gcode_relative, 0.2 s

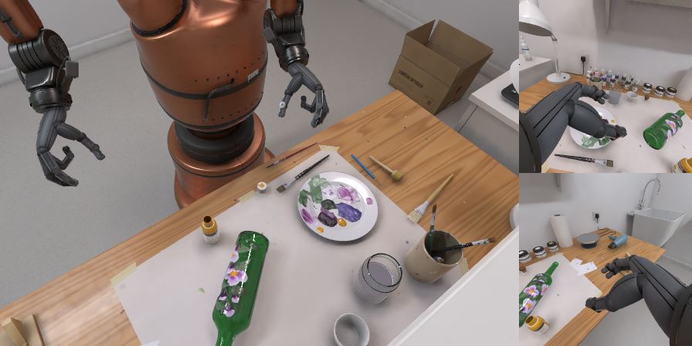R 370 -429 1004, 64 34 -69, 42 -90 -6, 51, tips 13 9 105, 20 73 106, 5 72 105, -9 33 55. L 479 -24 992, 44 -71 -55, -86 -51 -3, 58, tips 13 -6 105, 20 -77 106, 5 -76 105, -8 -34 55. Camera 841 -376 1490, -47 33 -82, 57 82 0

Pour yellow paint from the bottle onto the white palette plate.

T1 G91 G1 X7.7 Y1.8 Z-7.1 A-5.3 B0.8 C6.2 S60.2
T1 M100 (thumb) 0.0 -6.6 0.4
T1 M100 (index) 0.0 2.3 0.0
T1 M100 (middle) 0.0 3.9 0.5
T1 M100 (ring) 0.0 1.0 0.1
T2 G91 G1 X-0.7 Y-35.2 Z-31.1 A-2.9 B-1.0 C-0.4 S64.8
T2 M100 (thumb) 0.0 5.2 -1.1
T2 M100 (index) 0.0 -0.8 -1.0
T2 M100 (middle) 0.0 -2.4 0.0
